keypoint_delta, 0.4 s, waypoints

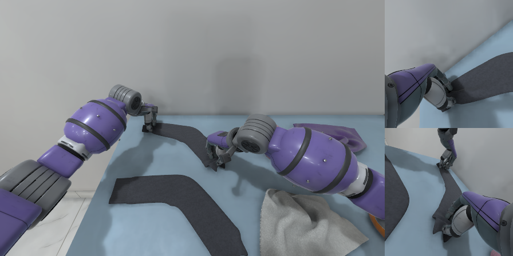R 77 443 346, 0 100 0, -50 0 87, 15, tips 15 30 124, 21 61 125, 4 60 125, -12 58 122. L -170 443 517, 0 100 1, -8 1 -100, 17, tips 15 -29 124, 21 -63 125, 4 -60 125, -12 -58 122. Base. Head 0 41. Camera 1278, 0 66 75, 100 0 0

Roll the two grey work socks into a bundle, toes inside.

R500503501496500507507500489t500506500i500495500m500494500r500490500 L499504500501500513499500487t500493500i500507501m500507501r500509500
